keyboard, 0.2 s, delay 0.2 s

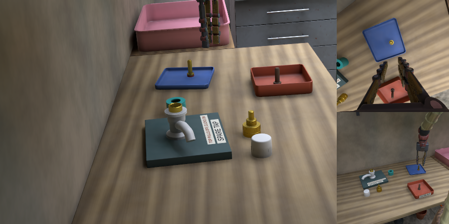R 78 435 1538, 0 100 -1, 48 1 88, 34. Camera 559, -4 39 92, 100 9 0

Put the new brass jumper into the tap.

> a17 f10 w10 e1
